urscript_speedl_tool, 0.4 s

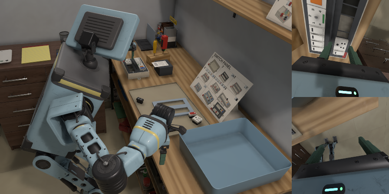R 90 833 752, 0 100 0, 13 0 -99, 110. L -99 933 1789, 0 100 1, -96 0 -29, 51. Base. Camera 1027, 2 59 81, 100 -4 0

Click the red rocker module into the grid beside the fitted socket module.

speedl(in_tool([0.000, 0.000, 0.000, 0.00, 0.00, 0.00]), a=5) # right
rq_move(0) # right
speedl(in_tool([0.207, -0.065, -0.059, 0.01, 0.00, -0.05]), a=5) # left
rq_move(130) # left
set_base([0.000, 0.000, 0.000])
